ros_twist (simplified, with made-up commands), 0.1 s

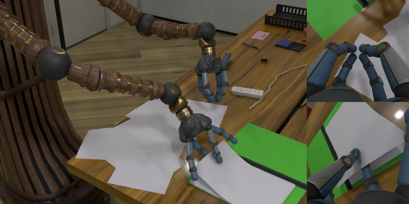R 982 -25 64, 73 -6 -68, -68 6 -73, 0, tips 0 -7 182, 127 0 172, 0 11 184, -126 0 172. L 815 272 111, 41 -41 -81, -9 -91 41, 16, tips 0 17 179, 17 0 179, 0 -18 179, -18 0 179. Base. Camera 1471 -1064 998, -50 69 -52, 82 58 -2

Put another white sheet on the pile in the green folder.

right_twist: {linear: {x: -0.002, y: 0.003, z: -0.056}, angular: {x: 0.00, y: 0.06, z: 0.00}}
right_gripper: {position: 0.000}
right_thumb: {thumb_x: 0.000, thumb_y: 0.000, thumb_z: 0.000}
right_index: {index_x: 0.000, index_y: 0.000, index_z: 0.000}
right_middle: {middle_x: 0.000, middle_y: 0.000, middle_z: 0.000}
right_ring: {ring_x: 0.000, ring_y: 0.000, ring_z: 0.000}
left_twist: {linear: {x: 0.000, y: 0.000, z: 0.000}, angular: {x: 0.00, y: 0.00, z: 0.00}}
left_gripper: {position: 0.015}
left_thumb: {thumb_x: 0.000, thumb_y: 0.000, thumb_z: 0.000}
left_index: {index_x: 0.000, index_y: 0.000, index_z: 0.000}
left_middle: {middle_x: 0.000, middle_y: 0.000, middle_z: 0.000}
left_ring: {ring_x: 0.000, ring_y: 0.000, ring_z: 0.000}
cmd_vel: {linear: {x: 0.000, y: 0.000}, angular: {z: 0.00}}
